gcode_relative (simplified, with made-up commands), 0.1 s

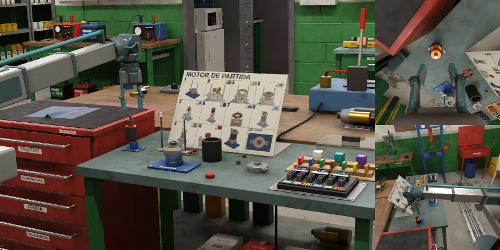R 153 809 1043, 0 0 -100, 64 76 0, 50. Base. Camera 1421 -1046 1480, -48 85 -22, 88 48 -3

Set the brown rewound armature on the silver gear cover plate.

G91 G1 X-1.6 Y0.9 Z-1.6
